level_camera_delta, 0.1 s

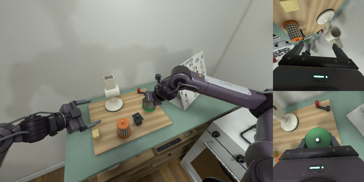R 78 463 444, -23 82 53, 96 11 25, 64. L -206 415 324, 55 47 69, -52 -45 72, 102. Base. Camera 597, 0 66 75, 100 0 0

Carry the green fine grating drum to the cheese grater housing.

R461452492492497523490 L518500512 B500500500
